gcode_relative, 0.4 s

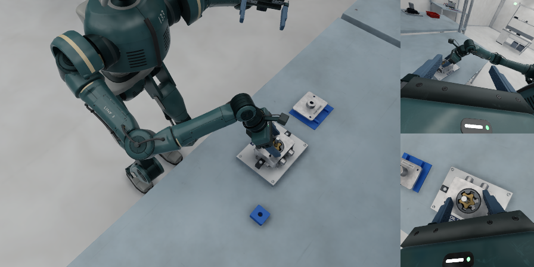R 604 71 69, 47 36 -81, 61 -79 0, 69. L 378 230 316, 54 -82 -21, -82 -56 10, 110. Base. Camera 774 -471 928, -36 40 -84, 73 68 1

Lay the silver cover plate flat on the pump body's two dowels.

T1 G91 G1 X-1.5 Y-6.9 Z33.9
T2 G91 G1 X42.8 Y11.5 Z-12.4 A3.4 B1.7 C12.8 S68.0
